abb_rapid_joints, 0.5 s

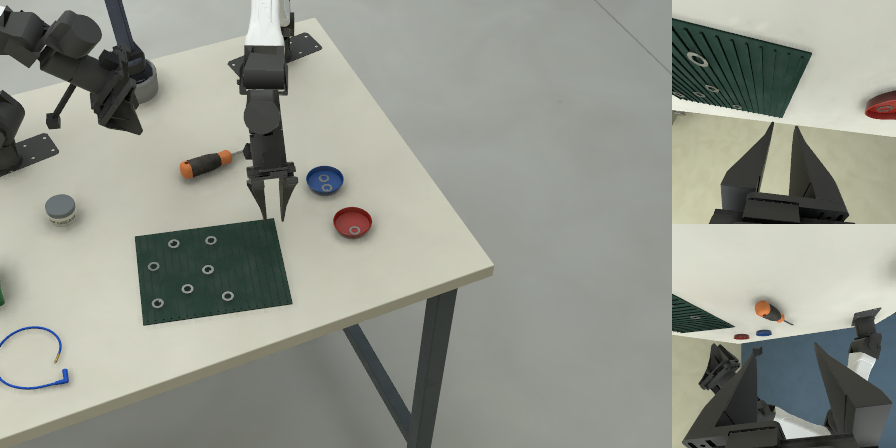R joints 50 -42 145 26 78 -16, 207 -85 121, 33 72 -61, -93 35 -8, 75. L joints 33 29 88 21 97 8, 508 25 68, 63 -26 -73, 38 93 -1, 26. Camera 1582 -594 1398, -55 39 -74, 55 83 2
T_ROB_R: MoveAbsJ [50.1,-41.9,144.7,25.9,77.6,-15.5], vmax, fine, tool0;
T_ROB_R: g_MoveTo 75.0;
T_ROB_L: MoveAbsJ [33.2,29.1,88.1,20.5,97.1,8.4], vmax, fine, tool0;
T_ROB_L: g_MoveTo 26.5;

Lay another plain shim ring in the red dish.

T_ROB_L: MoveAbsJ [45.0,31.6,86.9,20.4,105.2,17.3], vmax, fine, tool0;
T_ROB_L: g_MoveTo 26.6;
